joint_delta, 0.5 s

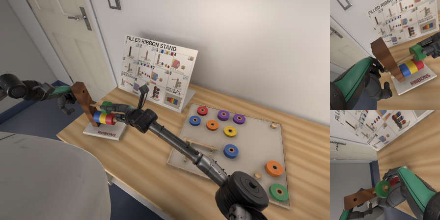R joints 72 20 -66 95 50 -38 138, 578 180 145, 4 100 0, 71 -3 -70, 57, tips 15 11 124, 24 82 125, 7 83 125, -10 40 62, -22 39 57. L joints 98 81 -78 110 82 -58 32, 560 318 137, -1 -18 -98, -100 5 0, 19, tips 17 -23 106, 17 -70 108, 7 -44 74, -10 -40 66, -21 -39 59. Torso joints 149. Base. Camera 178 -152 601, 67 17 -72, 20 -98 -4

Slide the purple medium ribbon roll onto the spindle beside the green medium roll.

R496519504515510501493500t500500500m500501500r500500503l501500502 L500500500501499499501500t500501500i500499501m500500500r500500499l500500500 B500500500
